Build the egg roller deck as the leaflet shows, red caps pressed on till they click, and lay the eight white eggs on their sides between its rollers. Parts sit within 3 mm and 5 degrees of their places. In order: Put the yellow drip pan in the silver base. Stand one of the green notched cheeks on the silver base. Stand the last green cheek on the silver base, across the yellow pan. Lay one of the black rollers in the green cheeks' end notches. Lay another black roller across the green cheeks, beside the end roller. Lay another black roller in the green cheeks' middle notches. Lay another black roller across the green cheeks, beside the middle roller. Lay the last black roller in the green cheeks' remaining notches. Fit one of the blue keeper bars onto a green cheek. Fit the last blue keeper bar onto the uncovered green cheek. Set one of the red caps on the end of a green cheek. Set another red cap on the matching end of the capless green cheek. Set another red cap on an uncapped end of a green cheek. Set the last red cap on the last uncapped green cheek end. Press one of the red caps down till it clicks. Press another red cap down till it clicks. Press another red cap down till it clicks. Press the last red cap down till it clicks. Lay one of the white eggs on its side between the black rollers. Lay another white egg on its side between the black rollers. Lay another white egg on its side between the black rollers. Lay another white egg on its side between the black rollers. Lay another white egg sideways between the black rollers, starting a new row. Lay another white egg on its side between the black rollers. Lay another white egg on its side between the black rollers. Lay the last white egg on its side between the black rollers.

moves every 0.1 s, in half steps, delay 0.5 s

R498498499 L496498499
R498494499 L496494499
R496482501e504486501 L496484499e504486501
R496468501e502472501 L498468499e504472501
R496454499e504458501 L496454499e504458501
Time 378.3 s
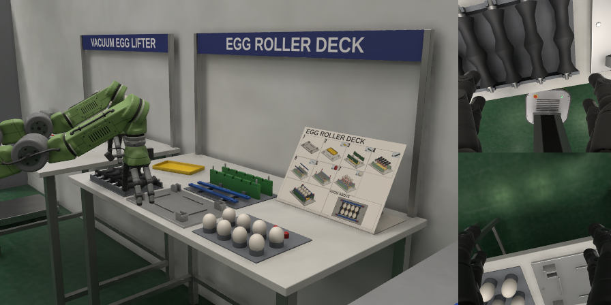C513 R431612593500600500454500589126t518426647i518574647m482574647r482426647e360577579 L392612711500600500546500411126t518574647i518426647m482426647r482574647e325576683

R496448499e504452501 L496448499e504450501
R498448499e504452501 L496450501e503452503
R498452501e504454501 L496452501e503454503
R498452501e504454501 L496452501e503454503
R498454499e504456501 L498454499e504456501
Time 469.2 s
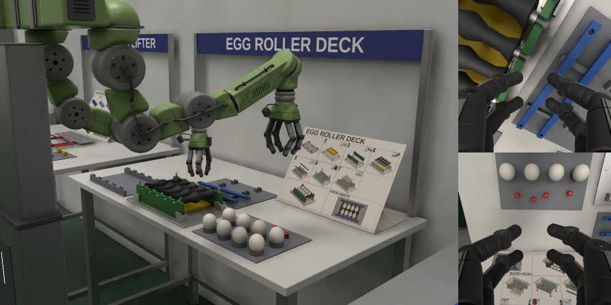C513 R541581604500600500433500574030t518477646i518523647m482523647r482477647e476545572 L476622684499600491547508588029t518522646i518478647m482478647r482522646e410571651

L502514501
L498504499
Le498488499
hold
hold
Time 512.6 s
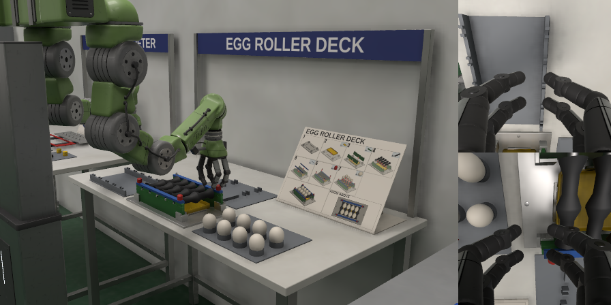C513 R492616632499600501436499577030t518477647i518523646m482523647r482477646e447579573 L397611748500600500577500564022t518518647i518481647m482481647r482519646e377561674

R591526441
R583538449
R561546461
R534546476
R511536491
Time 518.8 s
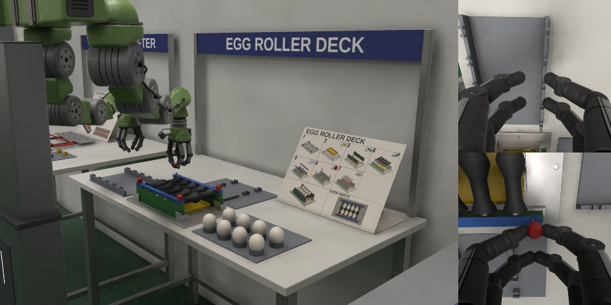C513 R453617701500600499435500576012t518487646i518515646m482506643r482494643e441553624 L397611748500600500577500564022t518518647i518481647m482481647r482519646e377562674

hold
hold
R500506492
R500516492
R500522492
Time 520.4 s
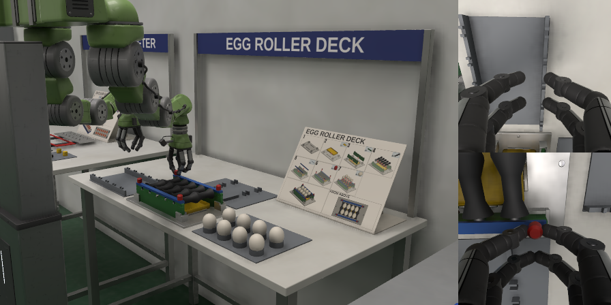C513 R454623700500600500435500576012t518487646i518515646m482506643r482494643e441554623 L397611748500600500577500564022t518518647i518481647m482481647r482519646e377562674

Rt500498500i500502500m500502500r500498500
Rt500497500i500502500m500503500r500497500
Ri500503500
hold
Ri500500499
Rt500499500i500498500
R499484496
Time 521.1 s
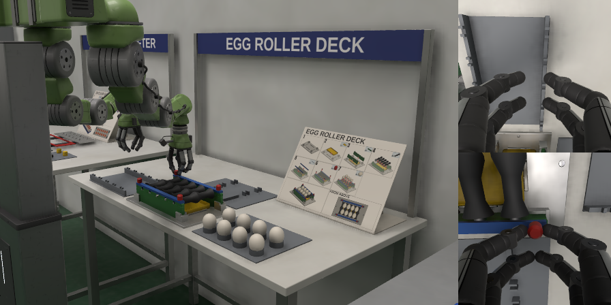C513 R454623700500600500435500576017t518484646i518517646m482508644r482491643e441554623 L397611748500600500577500564022t518518647i518481647m482481647r482519646e377562674

R499458496i500499500
R499452498m500505501r500496501
R499470496t500499500i500501500m500507502r500494502
Rm500507502r500493502
Rm500505502r500495502
Rm500503501r500496501
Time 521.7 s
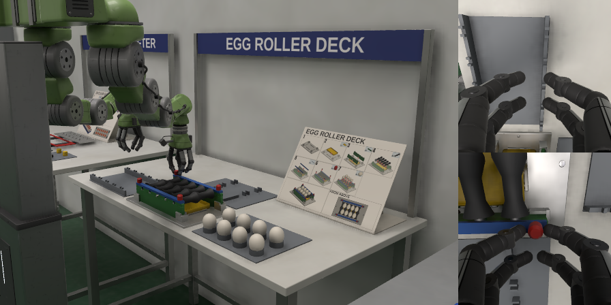C513 R454621700500600500435500576020t518482646i518518646m482510644r482489643e441554623 L397611748500600500577500564022t518518647i518481647m482481647r482519646e377562674

Rt500504501i500496501m500497501r500502501
hold
R499498496t500504500i500496500m500496500
Rt500506500i500494500m500495500r500505500
Rt500506500i500494500m500495500r500505500
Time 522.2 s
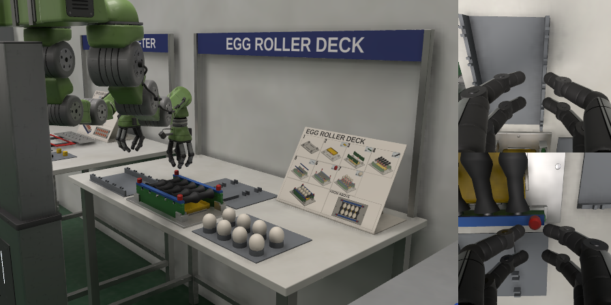C513 R454616700500600500435500576021t518481646i518518646m482518646r482483646e441554623 L397611748500600500577500564022t518518647i518481647m482481647r482519646e377562674

Rt500505500m500495500r500505500
Rt500505500i500494500m500495500r500505500
Rt500505500i500494500m500495500r500505500
R499500496t500505500m500495500r500505500
R499508496t500501500i500498499m500498500r500503500
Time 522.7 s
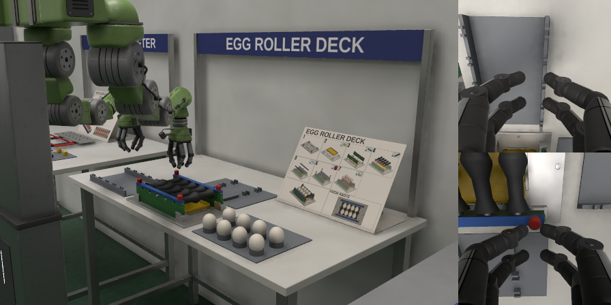C513 R454617700500600500435500576009t518488647i518513647m482513647r482486647e441554623 L397611748500600500577500564022t518518647i518481647m482481647r482519646e377562674

R499514496t500505497i500492496m500494497r500506497
R501516496t500509495i500486493m500488494r500512494
R501516496t500514493i500481490m500482491r500517491
R500520492t500513494
R500522492t500508497i500488496m500490496r500510496
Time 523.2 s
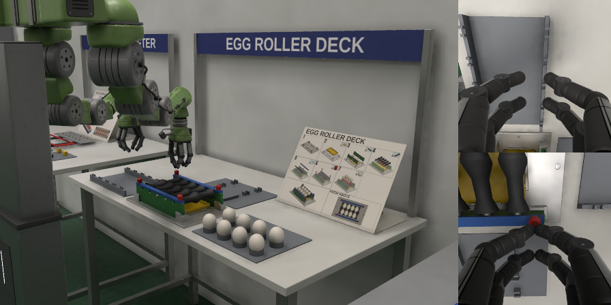C513 R454617700500600500435500576000t518494647i518507648m482507647r482492647e441554623 L397611748500600500577500564022t518518647i518481647m482481647r482519646e377562674

Rt500507498i500490497m500492497r500508497
R500510492
R502488492t500508497
R490476483i500490496m500491496r500509496
R468474466t500509496i500488494m500490495r500510495
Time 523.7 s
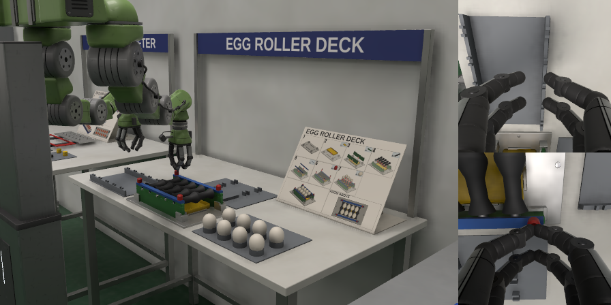C513 R454619700500600500435500576000t519494646i518505646m482505646r482494646e441553624 L397611747500600500577500564022t518518647i518481647m482481647r482519646e377561674

R438484441i500486494m500489495r500512495
R414490422t500510495i500485493m500487494r500513494
R402496412t500511494i500484492m500486493r500514493
R399502409t500512494i500483491m500485492r500515493
R410506421t500513494i500481491m500484492r500516492
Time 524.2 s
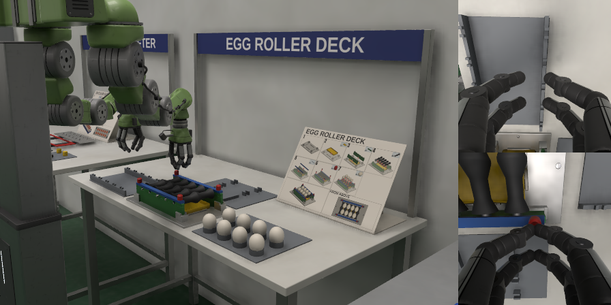C513 R452617699500600500435500576000t519494647i518506647m482505647r482494646e440558621 L397612748500600500577500564022t518518647i518481647m482481647r482519646e377562674

R431508441
R458510463m500484492
R482512483
R494516492t500512494i500482491
R499518496
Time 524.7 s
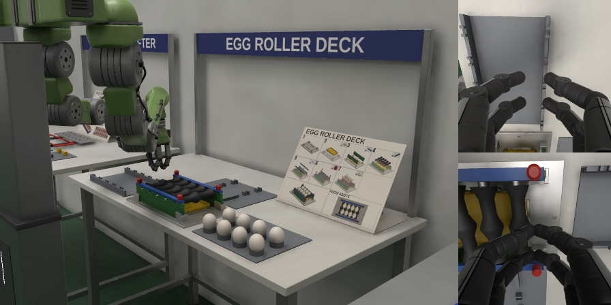C513 R430615679500600501435499576000t519495647i518505647m482505646r482494646e429575603 L397611747500600500577500564022t518518647i518481647m482481647r482519646e377561674

R501518498
R501522496i500482491
R502522494t500512494i500485492m500486493r500514493
Rt500508497i500491497m500492497r500508497
R504510495
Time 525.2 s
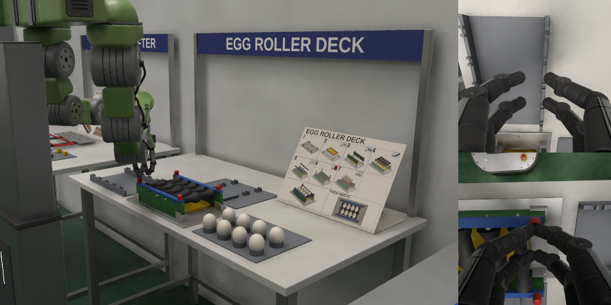C513 R422619673500600500435500576000t519495647i518505647m482505646r482494646e426578599 L397611748500600500577500564022t518518647i518481647m482481647r482519646e377561674

R502488494i500491497
R502478494i500490496m500491496r500509496
R499480496t500509496i500488494m500490495r500510495
Rt500509496i500487494m500489495r500511495
Rt500510495i500486493m500487494r500513494
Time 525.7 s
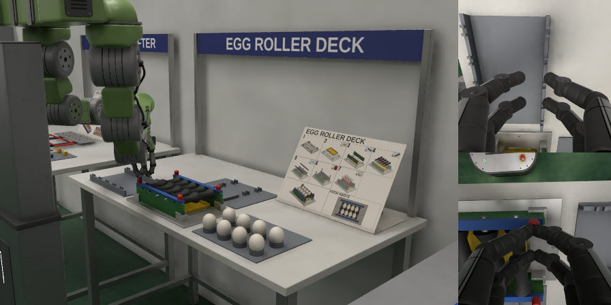C513 R422619673499600500435499576000t519494647i518504646m482505647r482494646e427578600 L397611747500600500577500564022t518518647i518481647m482481647r482519646e377561674

Rt500512494i500484492m500486493r500514493
Ri500483491m500485492r500515492
R509498490t500513494i500482491m500484492r500516492
R525494470
R545492444m500484492r500516492
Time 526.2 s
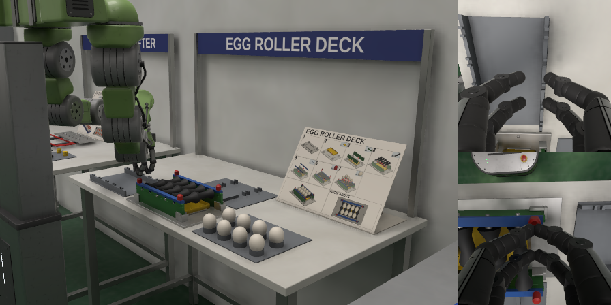C513 R422616673500600500435500576000t519494647i518505647m482505647r482494646e426577599 L397611748500600500577500564022t518518647i518481647m482481647r482519646e377562674

R564492420
R576494405
R579496402
R581500404
R580502406
